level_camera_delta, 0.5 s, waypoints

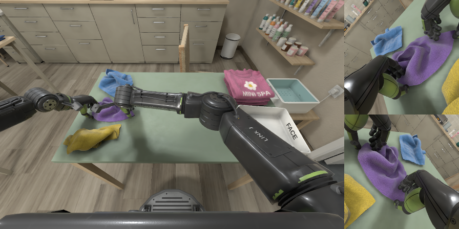R -213 504 403, 0 100 0, -43 0 90, 29, tips 15 25 124, 21 68 125, 4 69 125, -12 69 122, -28 72 109. L -381 502 399, 1 100 0, -24 0 -97, 26, tips 15 -26 124, 21 -67 125, 4 -67 125, -13 -68 121, -27 -70 109. Base. Head 0 52. Camera 521, 0 79 62, 100 0 0

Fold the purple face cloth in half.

R500503500499500500476t501517496i500491498m500495499r500494500l500493500 L500504500500501500474t501482496i499510497m500504499r500506500l500506500 B500500500 E498500
